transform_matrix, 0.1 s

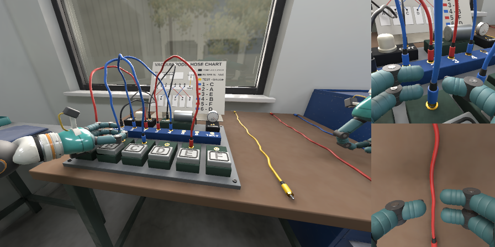R 487 -471 51, -2 0 -100, -14 -99 0, 14, tips 0 -16 130, 12 15 131, -12 15 131. L 561 206 75, 82 -56 -15, -56 -83 -1, 19, tips 0 18 129, 12 -18 131, -12 -18 131. Base. Head 0 23. Camera 201 0 252, 92 0 -39, 0 -100 0
right matrix: 0.991 -0.136 -0.016 0.487 -0.136 -0.991 0.001 -0.471 -0.016 0.001 -1.000 0.051; gripper: 0.014; thumb: 0.000 -0.016 0.130; index: 0.012 0.015 0.131; middle: -0.012 0.015 0.131
left matrix: 0.121 -0.565 0.816 0.561 -0.093 -0.825 -0.557 0.206 0.988 -0.009 -0.153 0.075; gripper: 0.019; thumb: 0.000 0.018 0.129; index: 0.012 -0.018 0.131; middle: -0.012 -0.018 0.131
base: 0.000 0.000 0.000
head: 0.000 0.402

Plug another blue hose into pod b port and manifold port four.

right matrix: 0.991 -0.136 -0.017 0.487 -0.136 -0.991 0.001 -0.471 -0.017 0.001 -1.000 0.051; index: 0.012 0.016 0.131
left matrix: 0.122 -0.565 0.816 0.561 -0.094 -0.825 -0.557 0.206 0.988 -0.009 -0.153 0.075; gripper: 0.012; thumb: 0.000 0.015 0.129; index: 0.012 -0.013 0.131; middle: -0.012 -0.013 0.131
